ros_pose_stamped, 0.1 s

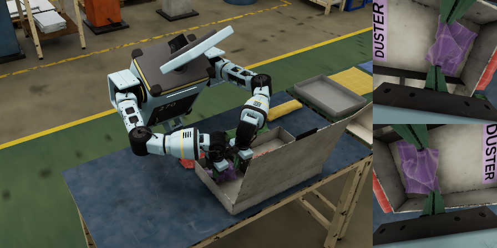R 572 -75 71, -11 9 -99, 99 -1 -11, 2. L 573 37 70, -10 -7 -99, -99 3 10, 2. Base. Camera 1537 -818 1272, -68 42 -61, 53 85 -1
right_pose: {position: {x: 0.5723, y: -0.0752, z: 0.0709}, orientation: {x: -0.712, y: -0.699, z: 0.008, w: 0.070}}
right_gripper: {position: 0.0024}
left_pose: {position: {x: 0.5734, y: 0.0371, z: 0.0705}, orientation: {x: 0.697, y: -0.715, z: -0.010, w: 0.063}}
left_gripper: {position: 0.0023}
base: {forward: 0.0000, left: 0.0000, turn_left: 0.000}

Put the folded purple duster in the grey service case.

right_pose: {position: {x: 0.5799, y: -0.0758, z: 0.0601}, orientation: {x: -0.715, y: -0.695, z: 0.014, w: 0.076}}
right_gripper: {position: 0.0052}
left_pose: {position: {x: 0.5818, y: 0.0369, z: 0.0597}, orientation: {x: 0.697, y: -0.714, z: -0.017, w: 0.069}}
left_gripper: {position: 0.0000}
base: {forward: -0.0001, left: -0.0002, turn_left: 0.000}
